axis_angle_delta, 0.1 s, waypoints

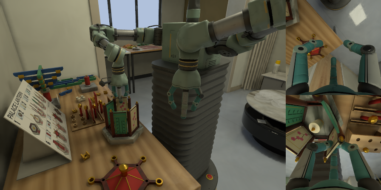R 409 -122 154, -1 0 -100, -58 -82 1, 0, tips 0 -9 145, 5 6 144, -5 5 145. L 368 243 240, 0 0 -100, -92 39 0, 62, tips 0 39 147, 33 -20 147, -34 -19 147. Base. Camera 799 552 532, -57 -71 -41, -78 63 -2

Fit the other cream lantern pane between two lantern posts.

right position: -0.1 -0.1 -1.2; rotation: -0.94 -0.11 0.32 0.4; gripper: 3.5; thumb: 0.0 2.8 -2.0; index: -2.9 -2.0 -2.9; middle: 3.0 -2.0 -3.0
left position: 0.0 0.0 0.0; rotation: 0.08 -0.10 0.99 0.5; gripper: 6.2; thumb: 0.0 0.0 0.0; index: 0.0 0.0 0.0; middle: 0.0 0.0 0.0
